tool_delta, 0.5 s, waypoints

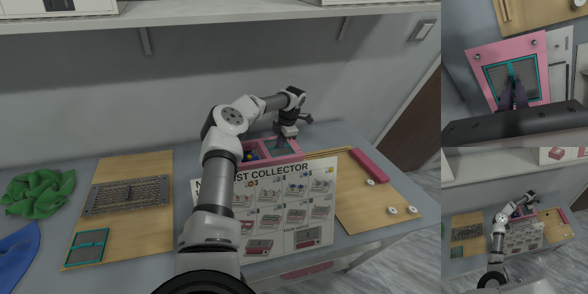R 251 571 604, 0 100 0, 22 0 -98, 7. Base. Camera 673, 0 70 72, 100 0 0

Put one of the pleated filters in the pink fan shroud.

R500500511500500500511
